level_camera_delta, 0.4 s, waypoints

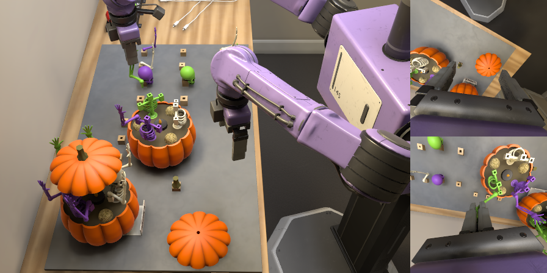R -209 814 969, 1 100 0, 34 0 -94, 7. L 46 808 682, 0 100 0, 25 0 -97, 94. Base. Camera 1100, -1 76 65, 100 2 0

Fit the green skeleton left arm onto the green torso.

R483523465500477501499 L501500500 B500500500
